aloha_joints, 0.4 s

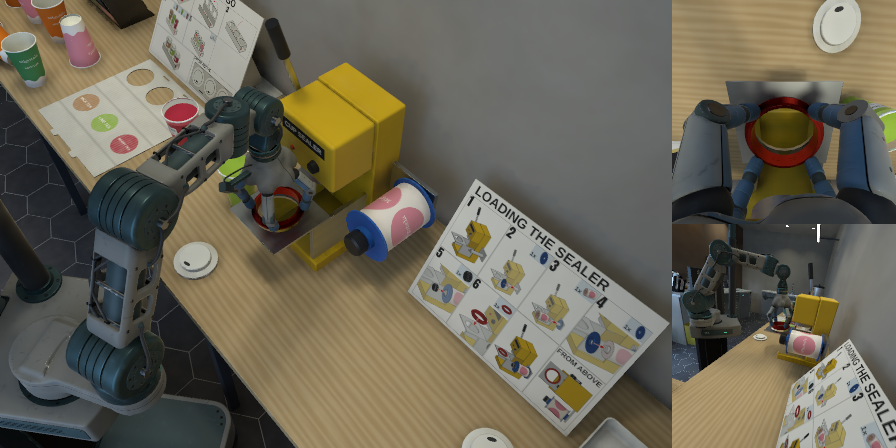R joints 11 -79 21 83 5 72 -31, 401 366 186, 5 6 -100, -7 100 6, 91, tips 0 -54 157, 55 0 158, 0 56 157, -55 0 158. Torso joints 587. Base. Camera 624 -417 1150, -8 61 -79, 99 14 1
[0.194, -1.375, 0.370, 1.442, 0.082, 1.248, -0.538, 0.57, 0.000, -0.054, 0.157, 0.055, 0.000, 0.158, 0.000, 0.056, 0.157, -0.055, 0.000, 0.158, 0.587, 0.000, 0.000, 0.000]

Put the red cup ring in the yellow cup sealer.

[0.201, -1.381, 0.375, 1.463, 0.071, 1.235, -0.527, 0.47, 0.000, -0.038, 0.154, 0.031, 0.000, 0.153, 0.000, 0.031, 0.153, -0.032, 0.000, 0.153, 0.587, 0.000, 0.000, 0.000]
